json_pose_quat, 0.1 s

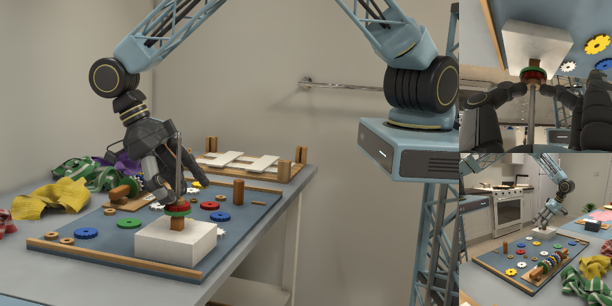R 612 230 909, -49 10 -87, -21 -98 0, 21, tips 0 -27 159, 30 108 170, 0 17 160, -30 100 174. Camera 495 1294 1243, 1 -98 -22, -100 -2 4
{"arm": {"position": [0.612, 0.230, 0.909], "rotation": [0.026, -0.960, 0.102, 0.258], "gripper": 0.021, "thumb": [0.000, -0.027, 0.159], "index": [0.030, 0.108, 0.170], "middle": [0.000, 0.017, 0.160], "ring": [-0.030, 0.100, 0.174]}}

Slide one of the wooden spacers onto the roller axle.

{"arm": {"position": [0.612, 0.229, 0.908], "rotation": [0.025, -0.961, 0.102, 0.258], "gripper": 0.018, "thumb": [0.000, -0.027, 0.160], "index": [0.030, 0.109, 0.170], "middle": [0.000, 0.016, 0.160]}}
